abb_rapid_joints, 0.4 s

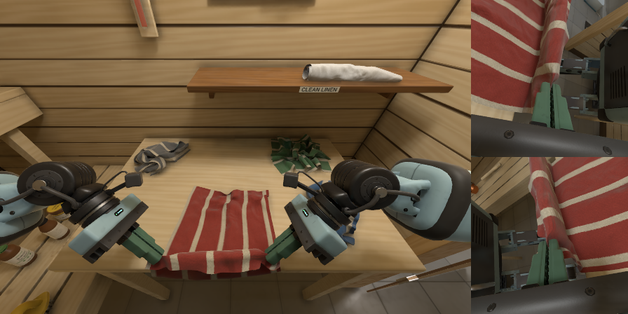R joints 105 54 -79 132 -66 59 -11, 317 -74 913, -32 66 -68, 90 0 -43, 2. L joints 91 67 -64 131 -58 71 -25, 318 159 912, -34 -66 -67, -90 1 44, 2. Torso joints 355. Base. Head 0 42. Camera 215 0 1263, 74 0 -67, 0 -100 0
T_ROB_R: MoveAbsJ [105.0,53.9,-79.0,132.3,-65.7,59.1,-10.7], vmax, fine, tool0;
T_ROB_R: g_MoveTo 2.1;
T_ROB_L: MoveAbsJ [91.4,67.2,-63.7,131.2,-58.2,70.7,-24.9], vmax, fine, tool0;
T_ROB_L: g_MoveTo 1.9;
Set_torso [355.5];
Set_base [0.0,0.0,0.0];
Set_head [-0.1,42.0];

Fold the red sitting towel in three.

T_ROB_R: MoveAbsJ [103.7,50.1,-79.9,123.4,-63.2,63.4,-15.3], vmax, fine, tool0;
T_ROB_R: g_MoveTo 1.0;
T_ROB_L: MoveAbsJ [92.2,61.7,-66.5,122.5,-58.6,75.0,-26.6], vmax, fine, tool0;
T_ROB_L: g_MoveTo 1.3;
Set_torso [354.4];
Set_base [0.2,-0.2,0.0];
Set_head [-0.2,41.9];
